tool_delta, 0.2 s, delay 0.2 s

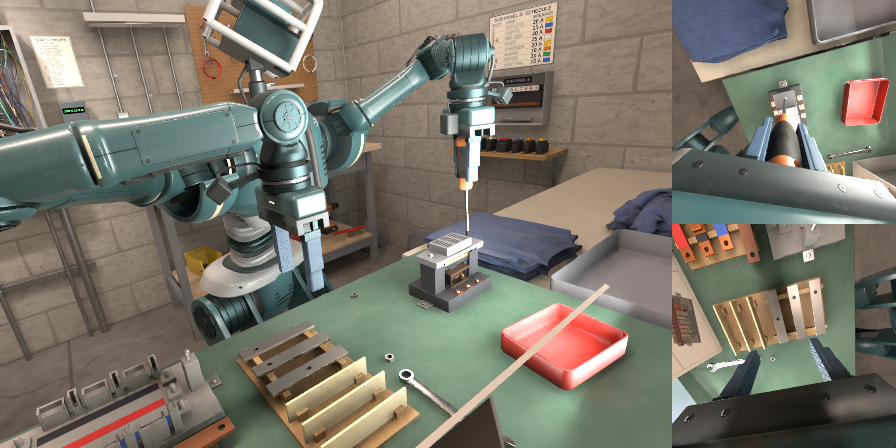R -74 228 473, 0 100 0, -59 0 81, 70. L 233 167 708, 0 100 0, 16 0 -99, 33. Base. Camera 401, -3 33 94, 99 10 0

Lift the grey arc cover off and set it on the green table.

R499499500 L501501504500499468467 B500500500
